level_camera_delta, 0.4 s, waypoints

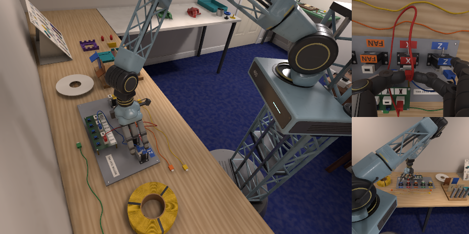R -116 676 534, 6 100 -1, 51 -4 -86, 13, tips 0 -21 157, 30 95 176, 0 15 160, -30 95 176. Base. Camera 762, 9 72 69, 99 -12 0

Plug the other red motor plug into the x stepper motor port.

R499505501501500497487t500516491i500502499m500474483r500502500 B500500500
